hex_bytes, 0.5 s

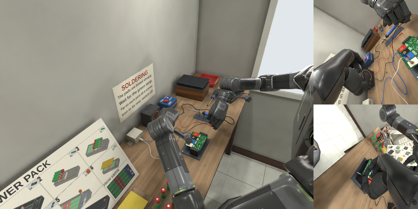R 242 606 659, -28 96 2, -37 -9 -92, 0, tips 17 37 106, 19 53 108, 6 45 63, -11 43 56, -22 42 51. L 23 534 618, -13 86 49, -49 37 -79, 6, tips 17 -32 106, 18 -62 108, 6 -43 74, -10 -40 66, -22 -38 59. Base. Camera 1487, -4 56 83, 100 7 0

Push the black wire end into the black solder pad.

6639347FA7473E6697FFF800800800800800800800800800800800800800800800800800800800800800F16800800800800800800800800800800800800800800800800800800
